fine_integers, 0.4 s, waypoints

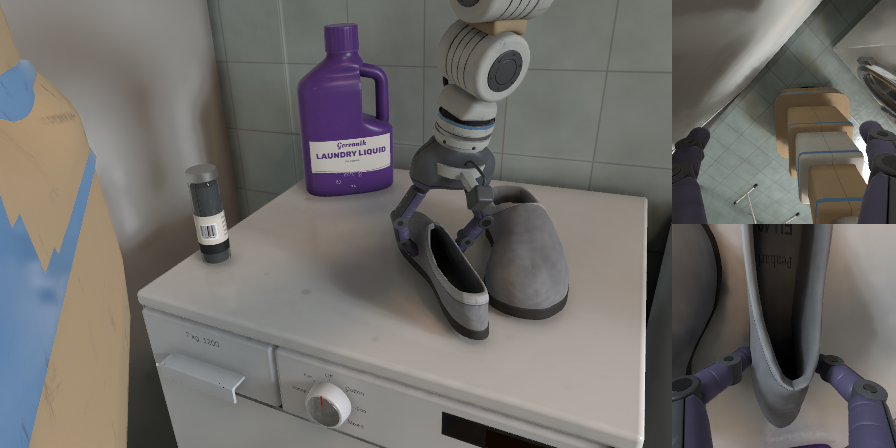R 389 -518 44, 23 9 -97, 19 97 14, 38, tips 0 -34 146, 0 21 145. L 441 172 216, 0 0 -100, 0 -100 0, 126, tips 0 75 146, 0 -74 147. Camera -128 -239 362, 86 -26 -43, -32 -95 -6
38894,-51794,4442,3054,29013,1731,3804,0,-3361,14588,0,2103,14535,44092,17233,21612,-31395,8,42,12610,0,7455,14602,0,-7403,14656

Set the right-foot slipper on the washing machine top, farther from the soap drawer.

38934,-51803,3850,3098,29004,1706,2166,0,-1736,14189,0,124,13836,44057,17233,21637,-31401,7,25,12610,0,7455,14602,0,-7404,14656
